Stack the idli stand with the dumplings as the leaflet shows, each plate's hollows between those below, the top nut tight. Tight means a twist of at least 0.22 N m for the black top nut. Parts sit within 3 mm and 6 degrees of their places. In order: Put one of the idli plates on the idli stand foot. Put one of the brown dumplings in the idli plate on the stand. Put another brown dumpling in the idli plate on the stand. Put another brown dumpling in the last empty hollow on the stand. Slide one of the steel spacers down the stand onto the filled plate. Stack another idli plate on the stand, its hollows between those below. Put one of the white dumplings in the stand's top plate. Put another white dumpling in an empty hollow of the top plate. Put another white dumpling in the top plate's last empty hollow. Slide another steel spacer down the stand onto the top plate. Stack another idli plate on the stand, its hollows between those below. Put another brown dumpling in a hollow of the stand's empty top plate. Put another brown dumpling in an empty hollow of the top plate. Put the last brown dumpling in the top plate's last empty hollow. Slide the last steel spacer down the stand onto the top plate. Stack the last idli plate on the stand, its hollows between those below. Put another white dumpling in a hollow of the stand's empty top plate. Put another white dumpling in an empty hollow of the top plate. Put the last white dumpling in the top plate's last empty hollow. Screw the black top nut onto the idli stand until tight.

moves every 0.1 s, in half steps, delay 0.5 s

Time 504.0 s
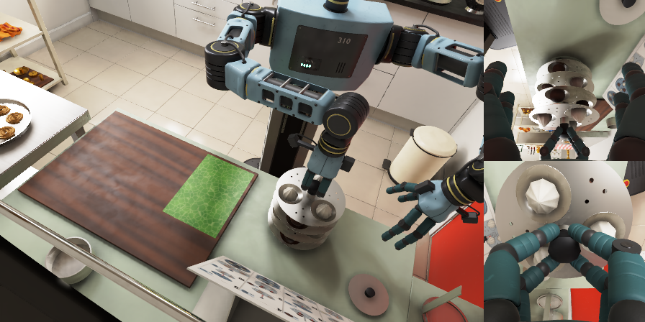C549 R557645358500600500546500589007t519488630i519511629m481513630r481488630e500600409 L602647341465593514463500407112t519566631i519434631m481434631r481566631e658590400

R501500502500620500500
R501500502500620500500
R501500502500586500500
Ri500489496r500511496
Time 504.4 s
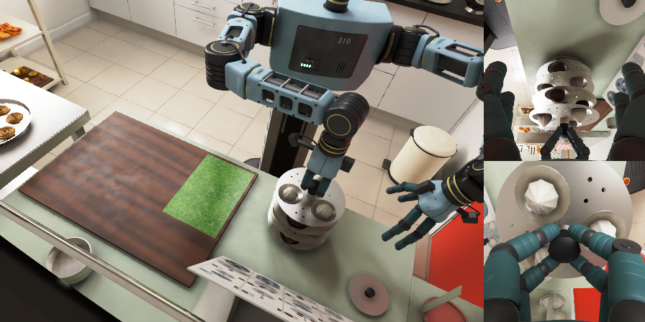C549 R557645358500600500549500587007t519488630i519511629m481513630r481488630e500600409 L602647341465593514463500407112t519566631i519434631m481434631r481566631e658590401

hold
Rt499507498i500490497m500489496r500510496
hold
Rt500505498i500493497m500492497r500507497
